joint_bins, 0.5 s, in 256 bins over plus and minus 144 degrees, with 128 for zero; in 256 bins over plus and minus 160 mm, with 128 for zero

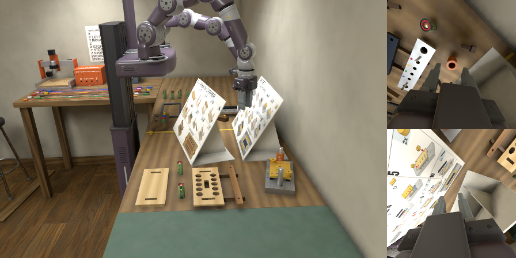R joints 22 41 23 89 1 27 26, 451 -345 1078, 1 1 -100, -75 -66 -1, 32. L joints -16 75 18 54 0 34 41, 529 53 934, -1 0 -100, 42 -91 0, 52. Torso joints 945. Base. Camera 230 -1561 1488, 0 92 -39, 100 -1 -3

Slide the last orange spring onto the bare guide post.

128 128 128 128 128 128 128 87 128 129 128 127 128 128 128 125 128 128 128 128
